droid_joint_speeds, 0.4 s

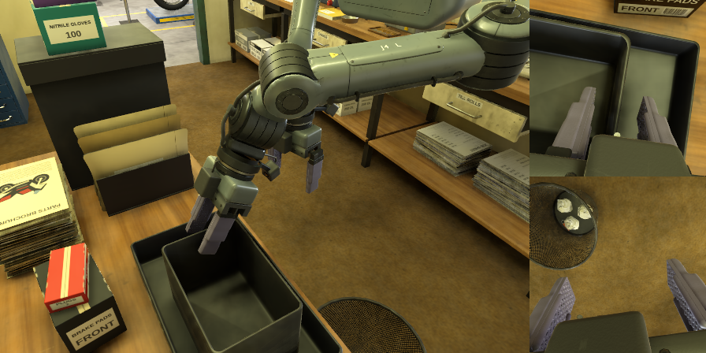R joints 27 -11 -45 85 29 -114 18, 459 64 816, 0 0 -100, 0 -100 0, 94. L joints 74 18 -81 60 -55 -26 105, 717 98 843, 50 -12 -86, -24 -97 0, 44. Torso joints 520. Base. Camera 938 471 1270, -56 -58 -59, -71 70 0

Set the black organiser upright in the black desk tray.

[0.00, 0.00, 0.00, 0.00, 0.00, 0.00, 0.00, 0.00, 0.22, 0.17, 0.12, 0.43, -0.44, -0.03, 0.36, 0.53, 0.000, 0.000, 0.000, 0.000]
